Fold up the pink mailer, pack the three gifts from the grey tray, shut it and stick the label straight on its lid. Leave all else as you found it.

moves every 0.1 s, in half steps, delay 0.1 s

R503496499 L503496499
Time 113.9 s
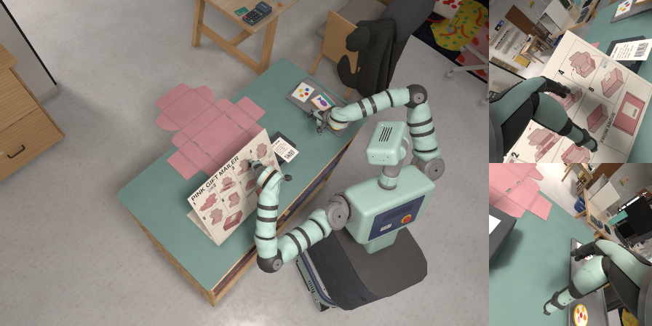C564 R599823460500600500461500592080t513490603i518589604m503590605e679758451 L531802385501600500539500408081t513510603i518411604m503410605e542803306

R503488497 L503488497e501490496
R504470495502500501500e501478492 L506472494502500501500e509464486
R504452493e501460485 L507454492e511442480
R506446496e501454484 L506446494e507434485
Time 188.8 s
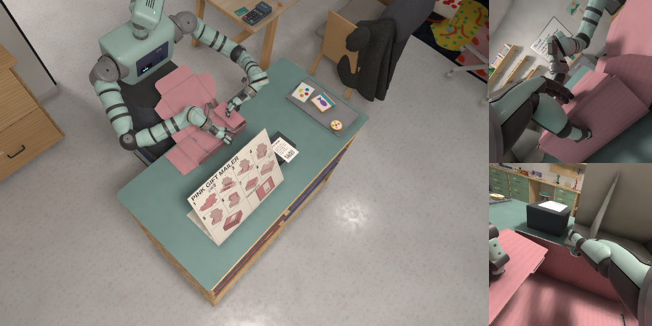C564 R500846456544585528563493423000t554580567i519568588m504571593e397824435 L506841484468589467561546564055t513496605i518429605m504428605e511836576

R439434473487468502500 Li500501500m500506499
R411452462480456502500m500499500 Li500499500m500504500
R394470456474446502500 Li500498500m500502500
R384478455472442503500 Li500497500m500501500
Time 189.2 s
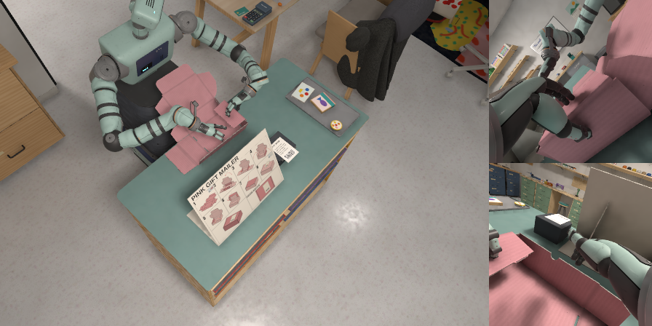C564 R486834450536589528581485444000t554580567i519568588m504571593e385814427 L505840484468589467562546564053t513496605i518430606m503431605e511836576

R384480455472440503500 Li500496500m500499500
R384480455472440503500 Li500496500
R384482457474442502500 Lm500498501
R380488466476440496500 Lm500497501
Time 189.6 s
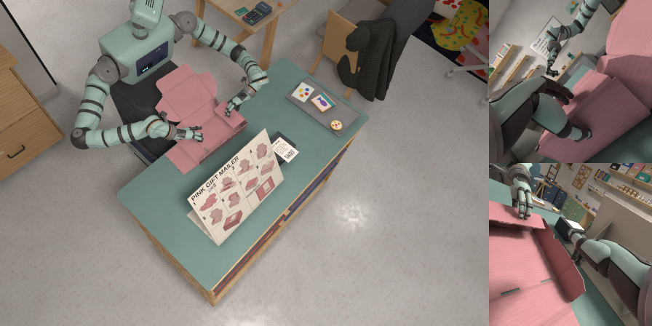C564 R460830440524595521597478489000t554580567i519568588m504570593e357804423 L505840484468589467562546564056t513496605i518426606m503429604e511836576

R379496477480436489500e404496527 Lm500497501
R384506489485436482500 Lm500497501
R391512497491440478500
R413510501494452481500e449530527
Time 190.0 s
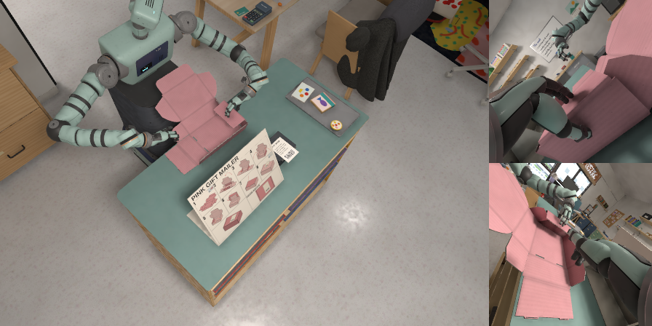C564 R435830435526595518588469536000t554580567i519568588m504570593e335800429 L505840484468589467562546564058t513496605i518425606m503425606e511836576

R439506501496466486500e468540519 Lm501499500
R466504501500482494500e489530509
hold
R497498501 Lm500501500
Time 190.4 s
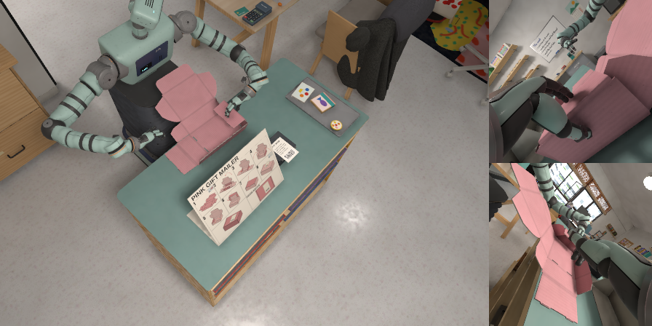C564 R424831435531593522575462554000t554580567i519568588m504570593e326806434 L505840484469589467562545564059t513496605i518425606m504424606e511835576

Lm500501499
R497498501500500500500
hold
Ri500502501m500501500 Lm499502500
Rt498502499i501514506m500508505
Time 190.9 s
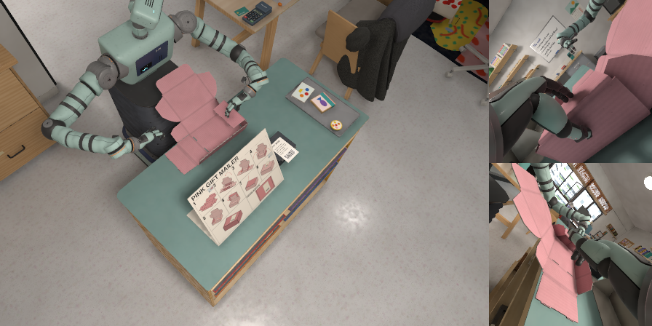C564 R424831435531593522575462554000t554580567i519568588m504570593e326806434 L505841484468589467562545564059t513496605i518425606m504424605e511835576

Rt497503498i502533505m500527508
Rt496504497i502540497m500542502 Li500501499
Rt498504497i502532491m500542491
Rt497503498i501517490m500528487
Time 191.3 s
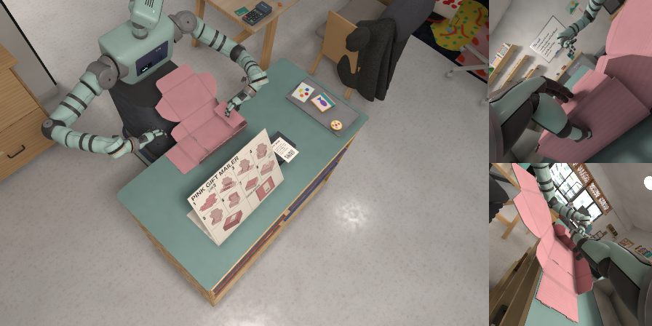C564 R424831435530593522575462554003t552583565i521600594m504598602e326806434 L505841484468589467562545564059t513496605i518425605m503424605e511835576

Rt496503499i501508493m500515489 Lm500502500
Rt497501500i500502498m500505496
Rt498496505i501495505m500484510 Li499500501
Rt495490511i501486512m500436516
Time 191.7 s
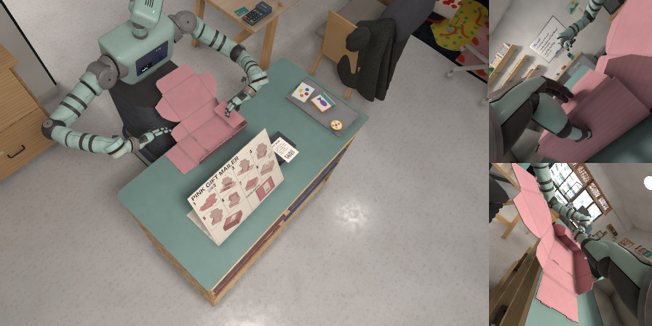C564 R424831435530593522575462554023t548587563i522618584m504627588e326806434 L505841484469589467562545564059t513496605i518425605m503424605e511835576

Rt489485514i502483513m500412484
Rt481484511i501482511m501431454 Lm500503501
Rt486489506 Li500501500
Rt492496500i500493504
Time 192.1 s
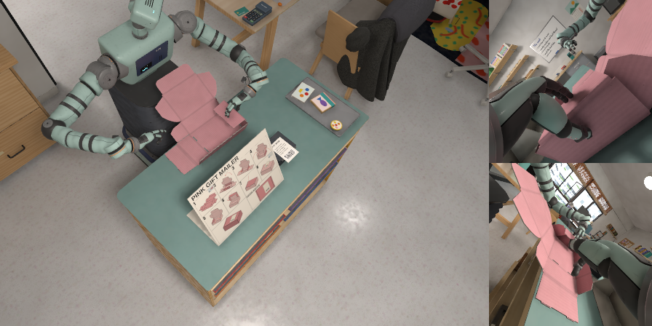C564 R424831435530593522575462554000t536572578i524600598m504538579e326806434 L505841484468589467562545564059t513496605i517425605m503424605e511835576

Rt498497501i500496502 Li501501500
Ri500498501m500501496
R494504511 Lm500503500
R485516527501498496500t500499500e485530512
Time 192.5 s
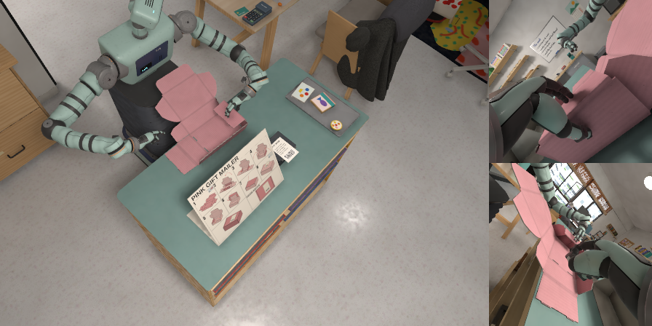C564 R424831435530593522575462554000t528567579i524592602m505533556e326806434 L505840484468589467562546564059t513496605i518425605m503425606e511835576

R471532549503498492500m500500499e467552529
R457550572504498489500
R448560586503496486500 Lm500503499
R444564593505494485500
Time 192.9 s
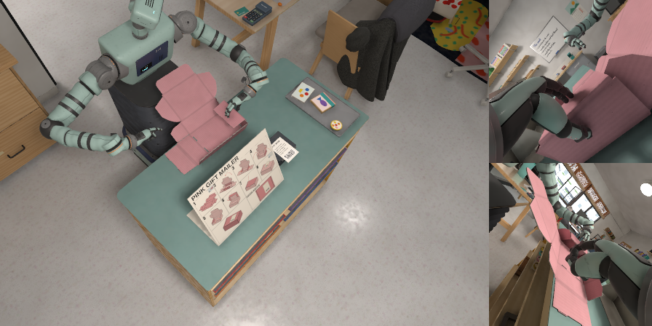C564 R418839445535590524572457554000t528566579i524592602m505534554e318815441 L505840484468589467562546564059t513496605i518425605m504425606e511835576

R445564595505494485500
R453564596504496487500
R484548594503496491500
R530522588502498494500
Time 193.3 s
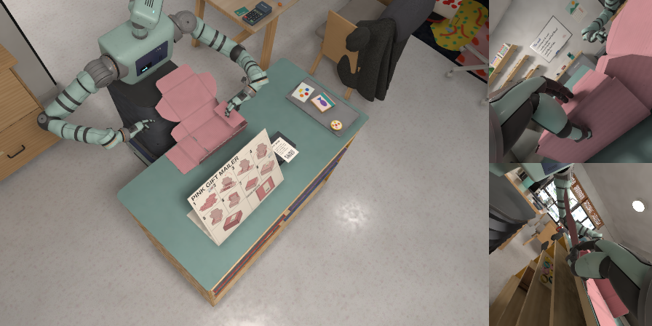C564 R407853465545585527565448555000t528566579i524592602m505534554e304829460 L505841484468589467562546564058t513496605i518425605m503425605e511835576

R561496575
R569472559 Li499500500
R558460541502496501500e573574482 Lm500502501
R534468518e573616539 Lm499502501
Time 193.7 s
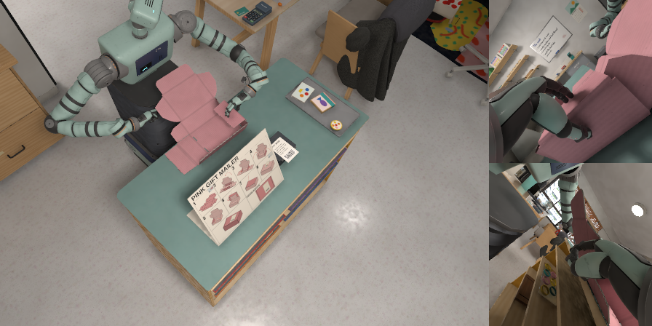C564 R417854481547584528564446555000t528566579i524592602m505534554e311835457 L505841484468589467562546564058t513496605i518425605m504425605e511835576

R514484503500500500500e544576538
hold
Li501500500
hold
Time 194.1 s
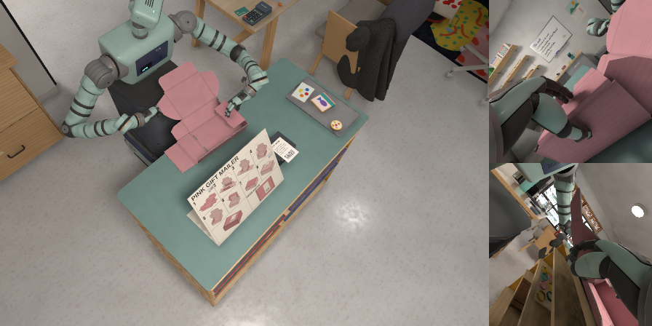C564 R421850484547583529563445555000t528566579i524592602m505534554e320851463 L505840485468589467562546564058t513496605i517425605m503426605e511835576

hold
Rm499501500
Lm501501500
R502498501
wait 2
